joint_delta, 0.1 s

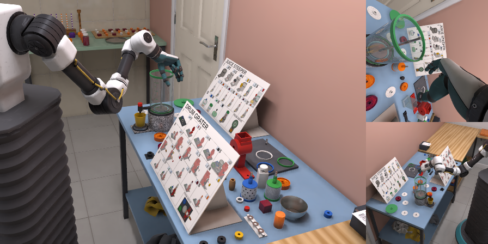R joints 28 17 94 -20 -93 2, 500 -454 279, -21 -47 -86, 92 -39 -1, 66, tips 15 8 125, 24 89 126, 6 87 125, -10 40 66, -21 39 59. Torso joints 424. Base. Camera -923 -819 822, 87 19 -45, 24 -97 4

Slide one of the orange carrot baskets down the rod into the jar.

R445538525586498656503t500498500i500500500m500501500r500500501l500500500 B500500500
